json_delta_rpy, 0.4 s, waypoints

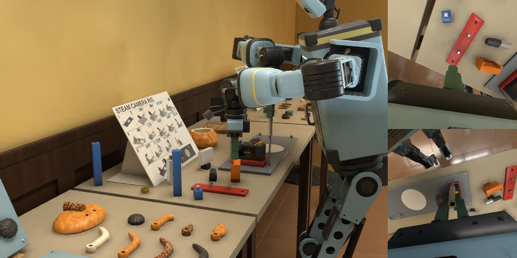R 245 84 1061, 0 0 -100, 26 97 0, 17. L 360 362 981, 0 -1 -100, 2 -100 1, 0. Base. Camera 294 1717 1376, 14 -97 -22, -99 -14 -2

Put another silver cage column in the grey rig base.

{"right": {"position": {"x": -0.2, "y": 0.4, "z": -56.1}, "grip": 0.00}, "left": {"position": {"x": 0.0, "y": -0.1, "z": -0.1}}}
